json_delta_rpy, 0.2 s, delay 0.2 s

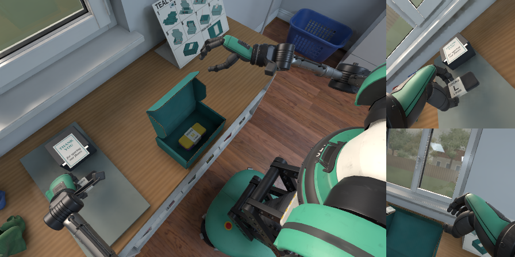R 510 -88 1081, 56 49 -67, 77 0 64, 30, tips 15 24 124, 21 69 125, 4 69 125, -13 70 122, -28 72 109. L 609 452 845, 6 0 -100, -100 2 -6, 41, tips 15 -18 124, 24 -73 125, 6 -74 125, -10 -41 57, -22 -42 51. Base. Camera 248 317 1545, 27 -37 -89, -77 -64 3

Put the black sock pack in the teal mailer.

{"left": {"position": {"x": -38.9, "y": -26.0, "z": 6.6}, "rotation": {"roll": 0.0, "pitch": -0.2, "yaw": 0.1}, "grip": 0.28}}
